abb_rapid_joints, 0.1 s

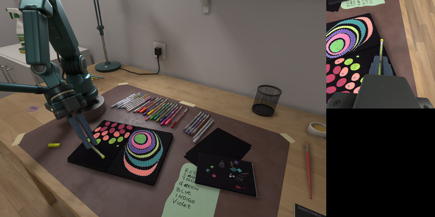R joints 53 12 137 85 26 -123, 232 -148 64, 61 -9 -79, -14 -99 0, 7. Camera 626 -341 434, -48 68 -56, 82 57 -2
MoveAbsJ [53.1,12.2,136.6,85.3,25.7,-123.0], vmax, fine, tool0;
g_MoveTo 7.2;

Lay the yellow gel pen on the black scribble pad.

MoveAbsJ [51.6,12.5,135.7,85.7,26.3,-123.8], vmax, fine, tool0;
g_MoveTo 5.6;
